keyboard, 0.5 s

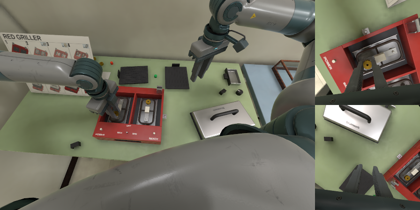R 172 401 363, 0 100 0, -87 -1 -49, 30. L -198 519 245, 0 100 0, 31 0 95, 23. Base. Camera 588, 0 87 49, 100 0 0

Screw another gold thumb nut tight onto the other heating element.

L> a1 f6 s4 x9
